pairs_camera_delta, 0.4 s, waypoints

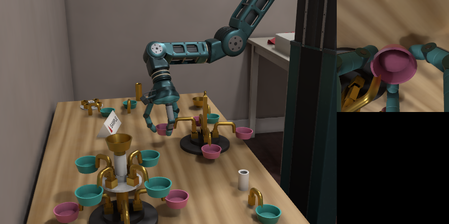R -11 53 1420, 3 95 32, -37 -29 88, 47, tips 0 -31 152, 28 16 152, -28 16 152. Base. Camera 598, -2 -94 -34

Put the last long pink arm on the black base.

position x=+0 y=+11 z=+4 rotation rx=+0.0 ry=+0.0 rz=-0.1 grip=-15 thumb thumb_x=+0 thumb_y=+15 thumb_z=-5 index index_x=-17 index_y=-13 index_z=-7 middle middle_x=+17 middle_y=-13 middle_z=-7 | base forward=+0 left=+0 turn_left=+0.0
